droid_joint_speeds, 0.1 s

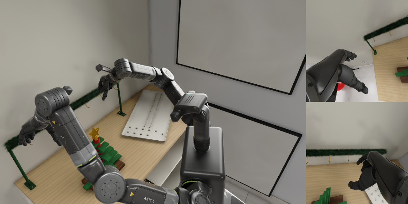R joints 132 35 -82 84 75 -104 100, 561 -204 419, 33 27 -91, 63 -77 0, 41, tips 15 8 125, 15 85 126, 6 43 74, -10 40 66, -22 39 60. L joints 125 15 -47 43 52 -110 18, 594 202 479, 0 0 -100, -100 0 0, 96, tips 15 12 123, 21 -106 124, 4 -106 125, -13 -107 122, -28 -104 102. Torso joints 216. Base. Camera 90 654 1031, 18 -79 -58, -98 -21 -2

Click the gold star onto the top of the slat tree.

done
